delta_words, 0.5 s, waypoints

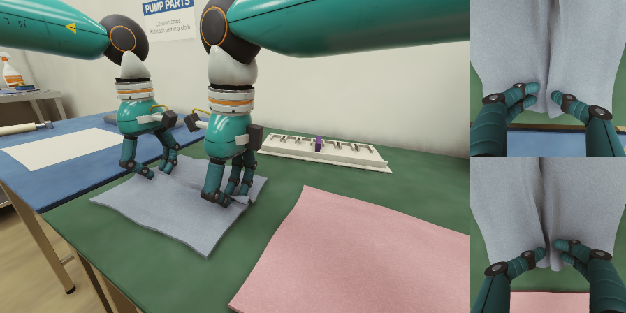R -10 199 261, -3 100 4, 51 -2 86, 17, tips 0 -12 139, 12 18 143, -12 28 144. L -166 199 349, 4 100 -2, -53 1 -85, 19, tips 0 14 139, 12 -21 144, -12 -25 144. Base. Head 23 25. Camera 215, 0 42 91, 100 0 0

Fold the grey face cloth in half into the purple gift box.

R left 2 down 2 near 3 tipnear 1 close 1t500494505i500500503m500490501 L left 3 down 2 near 3 tipnear 1 close 6t500503504i500504502m500509501 B500500500 E501500
